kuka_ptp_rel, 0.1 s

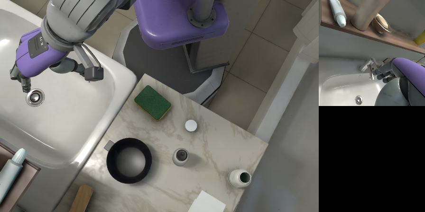R joints -64 132 102 -35 -110 45, 351 407 345, 0 0 -100, 100 0 0, 93, tips 15 -10 122, 21 103 119, 4 105 123, -13 105 119, -28 101 98. Torso joints 499. Camera 198 653 911, -5 -25 -97, -97 24 -1

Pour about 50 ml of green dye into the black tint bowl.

PTP_REL {A1 -0.06, A2 0.01, A3 0.4, A4 -0.09, A5 -0.07, A6 -0.03}
